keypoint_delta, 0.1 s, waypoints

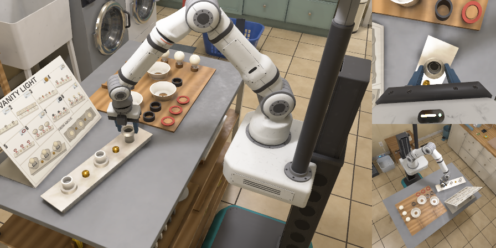R -201 931 1074, 3 98 21, 99 0 -15, 53. Base. Camera 1015, 1 64 77, 100 -2 0

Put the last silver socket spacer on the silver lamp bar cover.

R500508500511500498490500502 B500500500
